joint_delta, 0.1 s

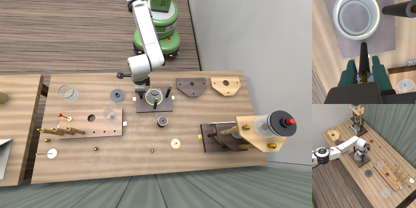R joints 22 76 -101 44 88 -72 -75, 1006 -68 856, 0 0 -100, 99 14 0, 30. Torso joints 475. Base. Camera 1303 -12 1541, -31 4 -95, -7 100 7

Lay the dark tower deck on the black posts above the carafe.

R508506500518499495509500 B500500500
